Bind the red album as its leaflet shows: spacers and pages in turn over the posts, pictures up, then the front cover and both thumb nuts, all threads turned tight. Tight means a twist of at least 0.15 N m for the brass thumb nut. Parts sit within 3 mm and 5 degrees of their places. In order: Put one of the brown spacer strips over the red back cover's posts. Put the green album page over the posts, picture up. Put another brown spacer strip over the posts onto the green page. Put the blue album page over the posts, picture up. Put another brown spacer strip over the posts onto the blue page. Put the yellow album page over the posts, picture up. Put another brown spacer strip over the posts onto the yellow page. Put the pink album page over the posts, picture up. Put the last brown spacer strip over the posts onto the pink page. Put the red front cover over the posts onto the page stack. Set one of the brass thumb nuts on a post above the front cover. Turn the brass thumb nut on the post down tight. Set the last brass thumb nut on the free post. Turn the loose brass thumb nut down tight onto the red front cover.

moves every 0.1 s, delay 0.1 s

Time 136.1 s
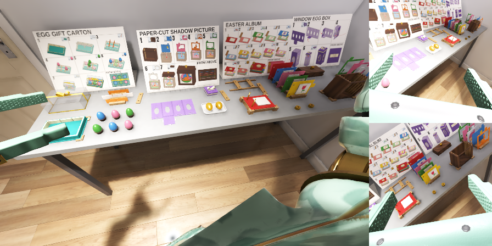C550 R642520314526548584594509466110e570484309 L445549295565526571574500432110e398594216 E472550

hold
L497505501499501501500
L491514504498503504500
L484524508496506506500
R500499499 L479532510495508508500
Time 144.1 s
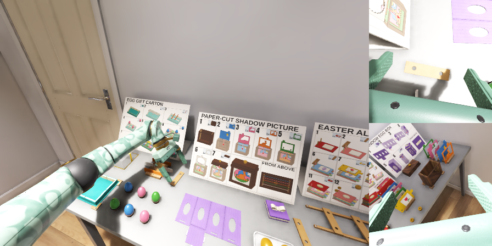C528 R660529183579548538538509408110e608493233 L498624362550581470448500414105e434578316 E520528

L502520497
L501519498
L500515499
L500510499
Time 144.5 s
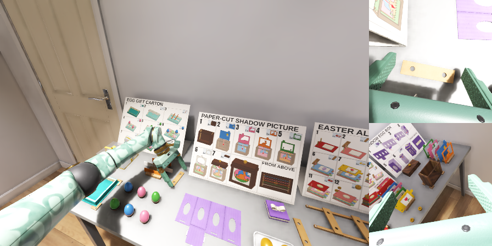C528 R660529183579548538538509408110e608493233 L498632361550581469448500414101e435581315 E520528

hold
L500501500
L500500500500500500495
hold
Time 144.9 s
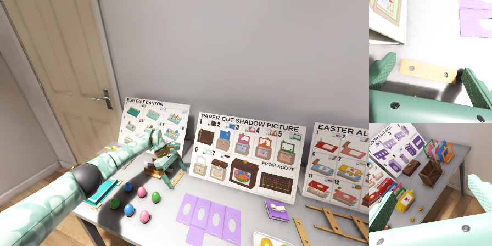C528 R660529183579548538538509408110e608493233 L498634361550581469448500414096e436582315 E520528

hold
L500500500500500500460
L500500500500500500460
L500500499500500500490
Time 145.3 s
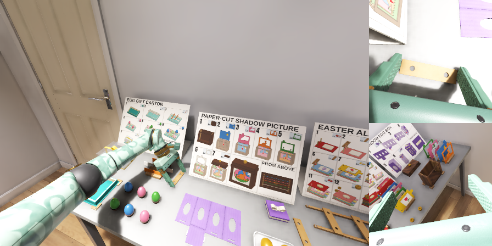C528 R660529183579548538538509408110e608493233 L498634361550581469448500414085e436582315 E520528

L500500499500500500490
L500500500500500500490
hold
hold
L500489499e497500500
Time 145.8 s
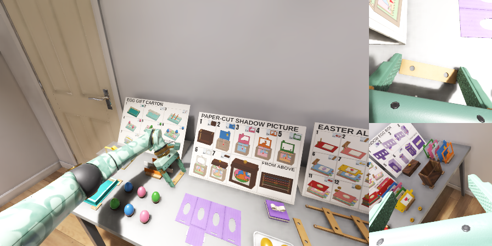C528 R660529183579548538538509408110e608493233 L498634361550581469448500414085e436582315 E520528

L500476499e494495501
L500463499e492488503
L501454497
L504452494500501500500
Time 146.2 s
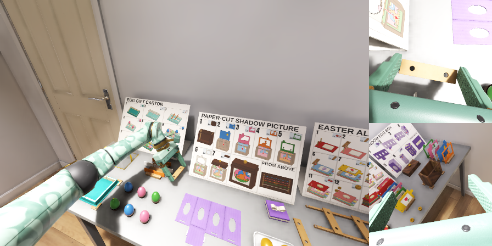C528 R660529183579548538538509408110e608493233 L499619361550581470448500414085e432578316 E520528

L508453491500502500500
L515461483499503500500
L523471474499504500500
L529483467500506500500
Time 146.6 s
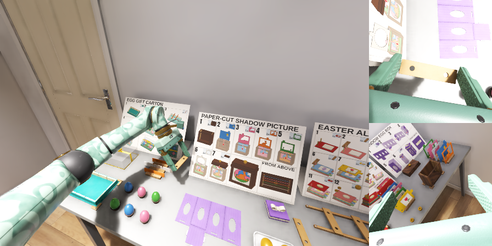C528 R660529183579548538538509408110e608493233 L505603354549581468445500416085e432572318 E520528

L532492464500506499500e512510499
L533498464499506499500e515513498
L531499466499506500500e517511499
L525499472500505500500
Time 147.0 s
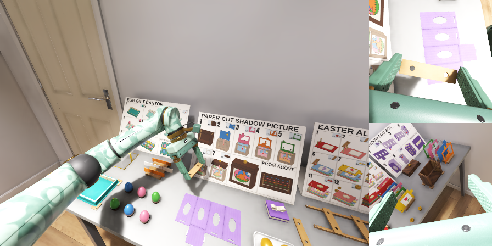C528 R660529183579548538538509408110e608493233 L519601339546581463438500422085e438576317 E520528

L518499479500503499500
L509500489500502499500
hold
hold
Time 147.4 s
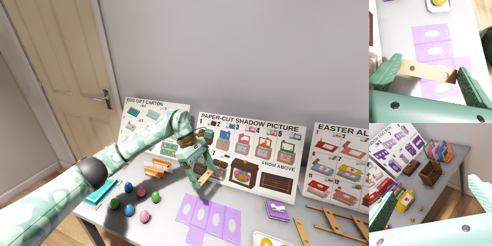C528 R660529183579548538538509408110e608493233 L524601334545581462435500424085e441578317 E520528

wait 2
B500498501
B499494503
B497489506
B496485508
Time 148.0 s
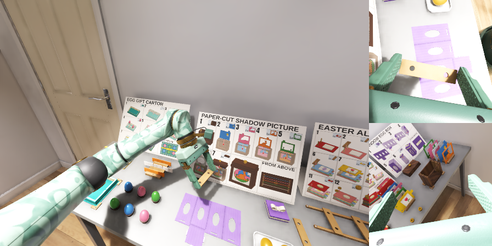C528 R660529183579548538538509408110e608493233 L524601334545581462435500424085e441578316 E520528

B495481510
B494477513
B492473515
B491470517
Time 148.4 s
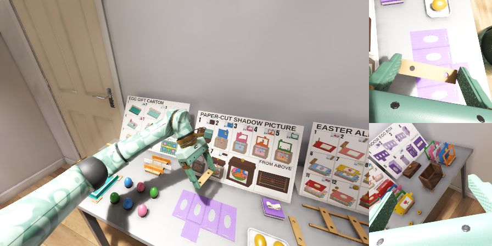C528 R660529183579548538538509408110e609493233 L524601334545581462435500424085e441578316 E520528

B491466519
B490462520
B490459522
B489456524
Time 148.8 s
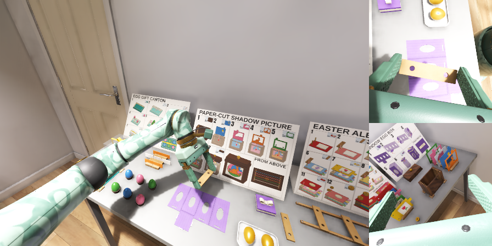C528 R660529183579548538538509408110e609493233 L524601334545581462435500424085e442578315 E520528

L500499499 B488454525
B487452526
B487451527
B487449528
